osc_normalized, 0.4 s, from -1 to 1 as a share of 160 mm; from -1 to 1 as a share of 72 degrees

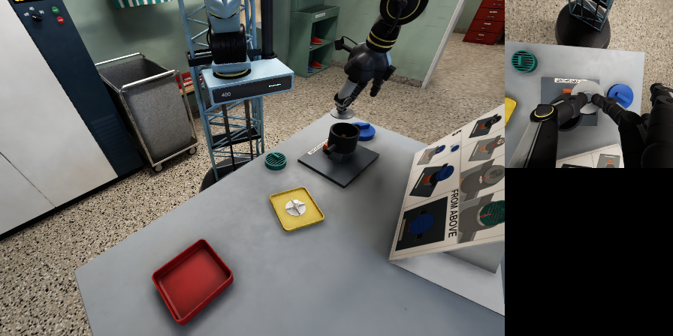R 505 241 167, -31 -6 -95, -41 91 7, 6, tips 0 -14 176, 30 111 168, 0 15 179, -30 111 167. Camera 1043 -196 505, -72 18 -67, 30 95 -6

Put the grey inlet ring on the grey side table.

[-0.511, 0.221, -0.324, 0.000, 0.000, 0.000, 1.00, 0.000, 0.000, 0.000, 0.000, 0.000, 0.000, 0.000, 0.000, 0.000, 0.000, 0.000, 0.000]
